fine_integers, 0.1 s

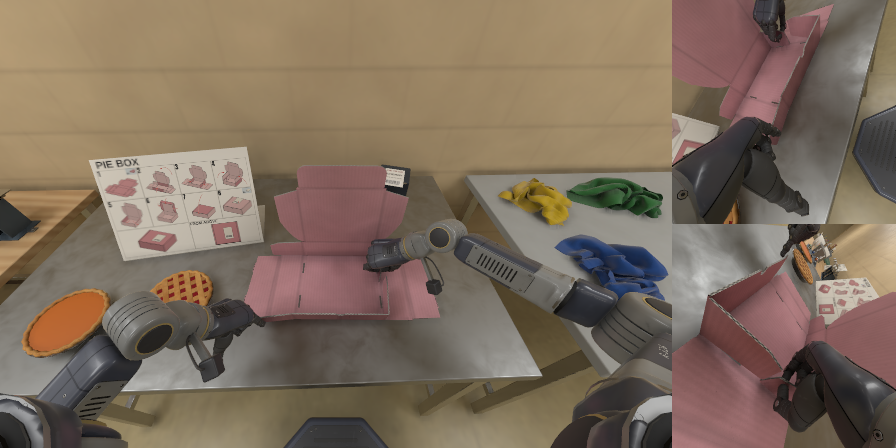R 507 -117 33, 31 0 -95, 2 100 1, 0, tips 18 35 105, 20 50 106, 7 45 63, -10 43 56, -22 41 51. L 301 205 62, -14 10 -99, -80 58 17, 72, tips 16 12 123, 15 -106 124, 6 -43 74, -10 -40 66, -22 -39 60. Base. Head 0 45. Camera 109 1 613, 71 0 -71, 0 -100 0
50742,-11735,3321,301,28304,87,0,1793,3547,10535,1965,4980,10600,663,4499,6257,-998,4295,5580,-2171,4139,5079,30066,20533,6192,13919,-27209,-2377,7170,1553,1207,12302,1503,-10577,12364,623,-4349,7436,-979,-3998,6630,-2167,-3943,6023,0,0,0,4,7848

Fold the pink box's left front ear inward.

51018,-11927,2251,281,28379,31,26,1967,5470,9411,2344,3264,9329,662,4501,6248,-1010,4323,5560,-2105,4054,5146,33702,20571,6163,13908,-27210,-2350,7144,1601,1119,12312,1479,-10561,12336,642,-4311,7489,-990,-4019,6669,-2151,-3945,6011,-6,4,2,9,7849
